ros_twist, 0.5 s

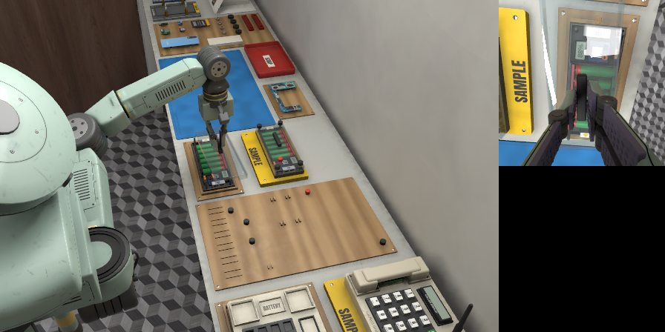R 596 400 929, 0 -1 -100, -100 4 0, 11. Base. Camera 286 -618 1783, 28 69 -67, 93 -37 0

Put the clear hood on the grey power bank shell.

twist: {linear: {x: -0.021, y: 0.054, z: -0.072}, angular: {x: 0.00, y: -0.01, z: -0.10}}
gripper: {position: 0.000}
cmd_vel: {linear: {x: 0.000, y: 0.000}, angular: {z: 0.000}}
